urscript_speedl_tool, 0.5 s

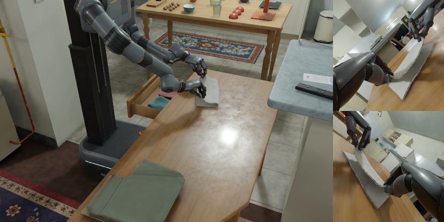R 168 878 1422, 52 85 13, 76 -52 39, 0, tips 16 41 124, 24 53 126, 6 53 126, -13 47 121. L 194 872 1629, 48 84 -26, -64 54 55, 0, tips 13 -40 124, 24 -51 125, 6 -53 126, -13 -47 121. Base. Camera 1657, -1 57 82, 100 1 0

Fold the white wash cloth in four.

speedl(in_tool([0.003, -0.007, 0.006, 0.00, 0.00, 0.00]), a=5) # right
rq_move(254) # right
set_thumb([0.000, 0.000, 0.000]) # right
set_index([0.000, 0.000, 0.000]) # right
set_middle([0.000, 0.000, 0.000]) # right
set_ring([0.000, 0.000, 0.000]) # right
speedl(in_tool([0.002, 0.007, 0.006, 0.00, 0.00, 0.00]), a=5) # left
rq_move(255) # left
set_thumb([0.000, 0.000, 0.000]) # left
set_index([0.000, 0.000, 0.000]) # left
set_middle([0.000, 0.000, 0.000]) # left
set_ring([0.000, 0.000, 0.000]) # left
set_base([0.000, 0.000, 0.000])
